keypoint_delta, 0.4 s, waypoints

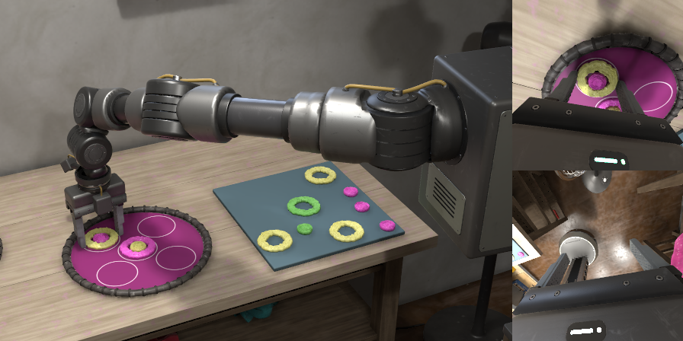R 708 683 1657, 0 100 0, 96 0 29, 110. L -322 992 1404, 0 100 0, 85 0 53, 71. Camera 1010, 0 51 86, 100 1 0

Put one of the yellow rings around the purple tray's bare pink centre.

R500500500500500500500500500 L500497500507500504495500496
